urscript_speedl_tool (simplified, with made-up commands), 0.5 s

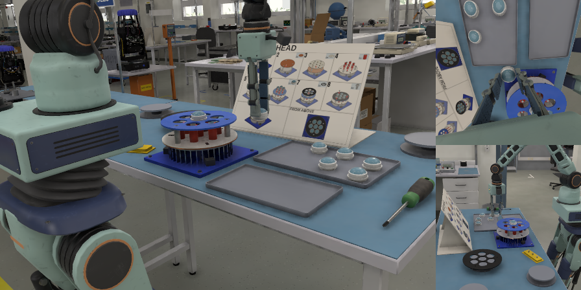R 93 231 1054, 1 100 0, -52 1 -86, 37. Base. Camera 371, -2 30 95, 100 6 0

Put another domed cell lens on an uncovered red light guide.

speedl(in_tool([-0.207, 0.045, -0.089, 0.01, -0.01, -0.12]), a=5)
rq_move(200)
set_base([0.000, 0.000, 0.000])
